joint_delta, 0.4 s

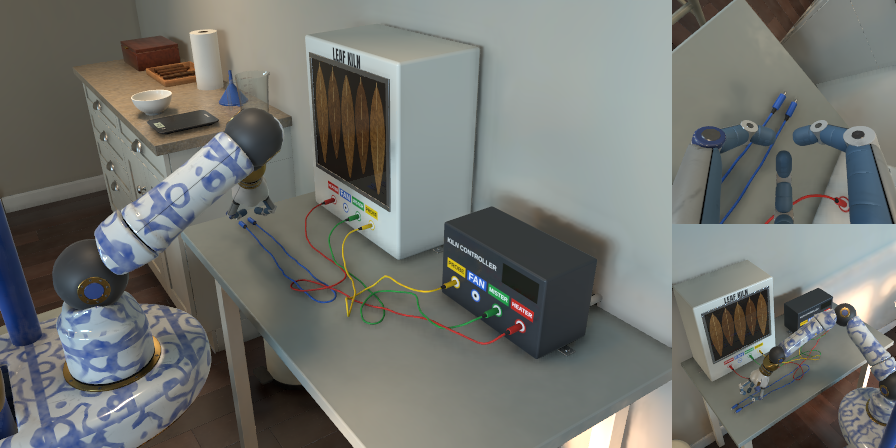R joints 6 58 62 100 116 -24 -112, 490 425 72, 16 58 -80, 95 14 29, 22, tips 0 -19 132, 17 10 132, -17 10 133. Torso joints 537. Base. Camera -9 -946 758, 42 78 -46, 87 -50 -5

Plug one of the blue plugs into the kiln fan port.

R482548502470490494460500t500500500i500500500m499500500 B500500500
